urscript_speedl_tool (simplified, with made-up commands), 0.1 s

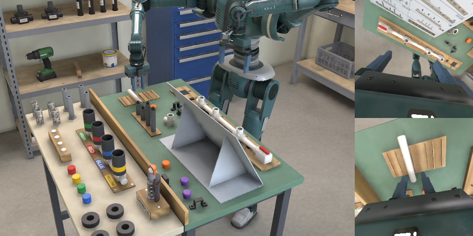R -182 917 1781, 1 100 0, 88 -1 48, 36. L 222 653 1462, 0 100 0, -69 0 72, 110. Base. Camera 997, 0 52 85, 100 -1 0

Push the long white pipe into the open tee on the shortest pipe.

right: speedl(in_tool([0.019, -0.024, 0.040, 0.00, 0.00, 0.00]), a=5)
right: rq_move(172)
left: speedl(in_tool([0.000, 0.000, 0.000, 0.00, 0.00, 0.00]), a=5)
left: rq_move(0)
set_base([0.000, 0.000, 0.00])
